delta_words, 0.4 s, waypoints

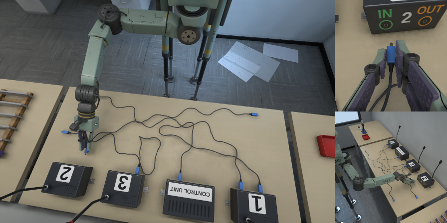R -387 687 111, -20 64 -74, -97 0 26, 13. Base. Camera 1495, -2 93 38, 100 2 0

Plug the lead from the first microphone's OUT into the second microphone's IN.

R left 2 down 7 near 24 tipnear 1 ccw 6 close 13 B500500500
